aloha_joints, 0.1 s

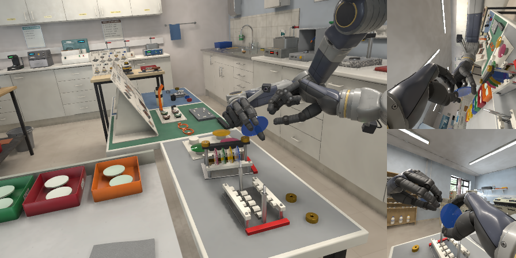R joints 84 40 -93 86 136 -66 -66, 428 -130 1031, -2 89 -46, 57 39 72, 50, tips 15 13 124, 24 81 125, 6 74 125, -10 43 56, -22 42 51. L joints 62 20 -122 118 -26 -23 -2, 382 -118 1066, 82 -35 -45, 4 82 -57, 18, tips 15 -30 125, 24 -63 125, 6 -63 125, -10 -40 66, -22 -39 60. Torso joints 658. Base. Camera 712 428 1274, -21 -91 -35, -96 25 -8
[1.087, 0.344, -2.131, 2.065, -0.449, -0.407, -0.043, 0.19, 0.015, -0.030, 0.125, 0.024, -0.063, 0.125, 0.006, -0.063, 0.125, -0.010, -0.040, 0.066, -0.022, -0.039, 0.060, 1.464, 0.690, -1.621, 1.500, 2.378, -1.145, -1.155, 0.52, 0.015, 0.013, 0.124, 0.024, 0.081, 0.125, 0.006, 0.074, 0.125, -0.010, 0.043, 0.056, -0.022, 0.042, 0.051, 0.658, 0.000, 0.000, 0.000]

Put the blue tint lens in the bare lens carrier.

[1.068, 0.349, -2.109, 2.055, -0.436, -0.400, -0.052, 0.19, 0.015, -0.030, 0.124, 0.024, -0.063, 0.125, 0.006, -0.063, 0.125, -0.010, -0.040, 0.066, -0.021, -0.039, 0.060, 1.464, 0.690, -1.621, 1.499, 2.378, -1.144, -1.155, 0.36, 0.017, 0.024, 0.123, 0.024, 0.076, 0.125, 0.006, 0.070, 0.124, -0.010, 0.042, 0.056, -0.022, 0.042, 0.051, 0.658, 0.000, 0.000, 0.000]
